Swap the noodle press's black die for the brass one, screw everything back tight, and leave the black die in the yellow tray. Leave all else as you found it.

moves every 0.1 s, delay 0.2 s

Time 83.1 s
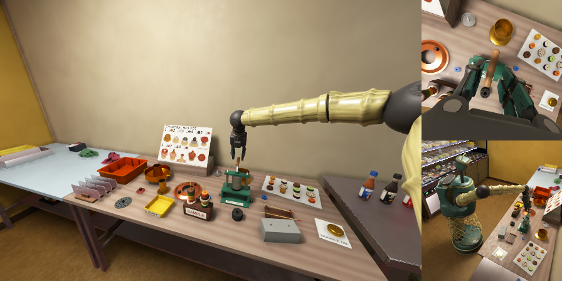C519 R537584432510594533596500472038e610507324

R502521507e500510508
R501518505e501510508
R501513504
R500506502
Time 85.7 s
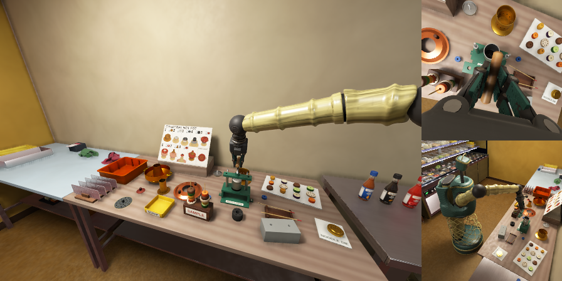C519 R534588414510594533596500472018e615504318

R491521455e506495490
R492525457e504497493
R492530460500501500500e501499497
R493534464
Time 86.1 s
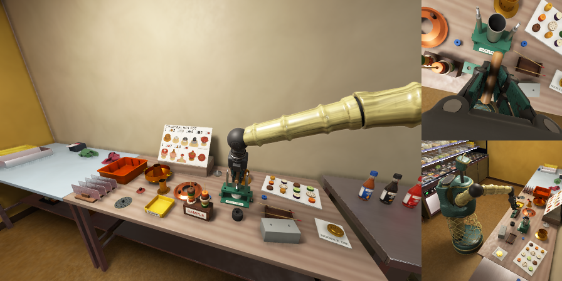C519 R530600392510594533596500472018e619501311

R494538470
R495541476e493506513
R496543483e493511518
R498540490e491512519
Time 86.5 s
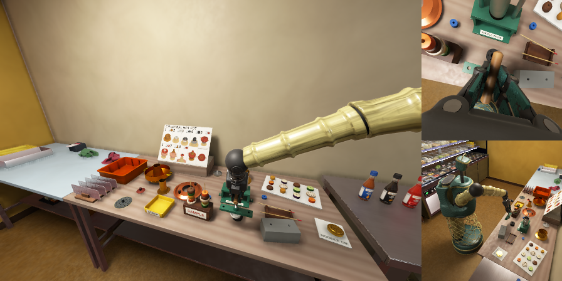C519 R528614379510594534596500471018e617501313

R499530495
R499520497
R499512499
R500510499
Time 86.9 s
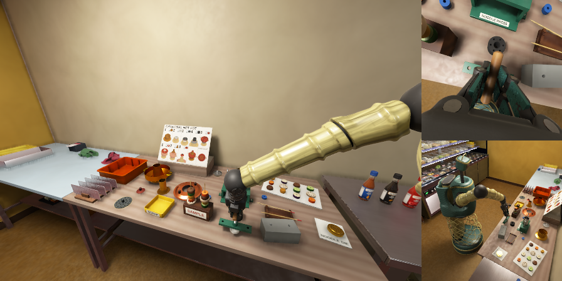C519 R527630375510594533596500471018e614505320

hold
hold
R500500500
hold
R500499500
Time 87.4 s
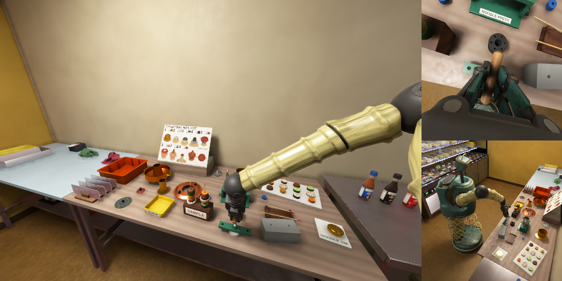C519 R527634375510594533596500471018e612507323

hold
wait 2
R499500500500500500521
hold
hold
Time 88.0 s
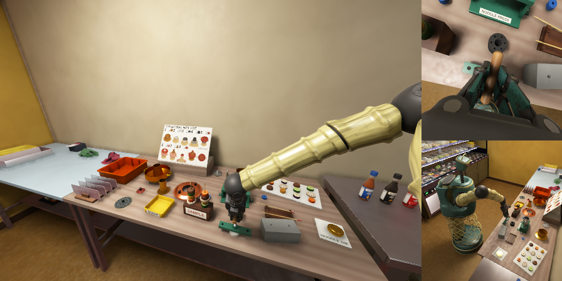C519 R527634375510594533596500471019e612507322

hold
hold
hold
R499489496
R498477494
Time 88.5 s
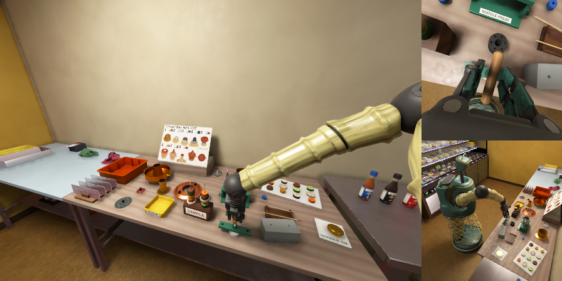C519 R527634375510594533596500471039e612507323

R500464497500499500500e511488480
R503456504499496500534e518491477
R508457518497490500500e524499480
R512462530496483499500e528510487
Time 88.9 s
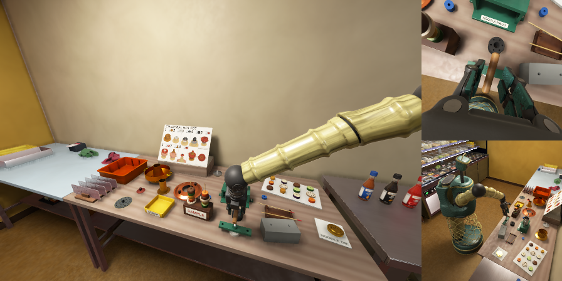C519 R528622374510594533596500472039e615503317

R515470539496479499500e528518494
R518476543497477500500e525522499
R518480545498475500500e522525504
R518483547498474500500e518527508
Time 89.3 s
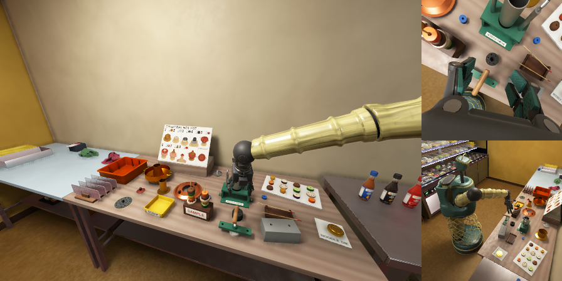C519 R534605391500596529600499504073e629509311

R518485548499473501500e513527511
R517488549500472501500e509526514
R515495549501473501500e503526518
R511504549502474501500e498527522
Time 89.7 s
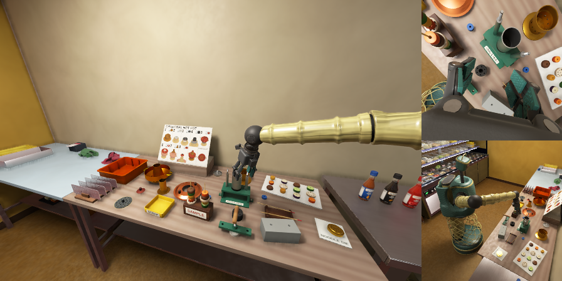C519 R541598409489596524592501539073e634518314

R503519543503475502500e496530525
R497530534503477502500e495532525
R494530521503480502500
R493522510504484502500
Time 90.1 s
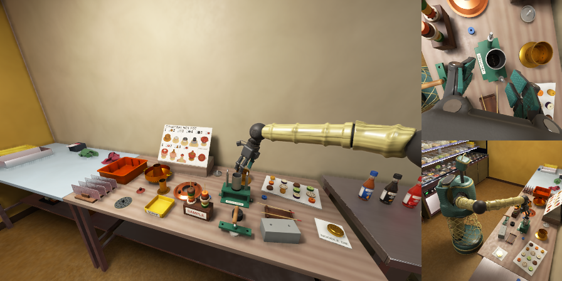C519 R544605431476595519567502574073e633534326

R495512502503490501500
R497506500502494500500
hold
hold
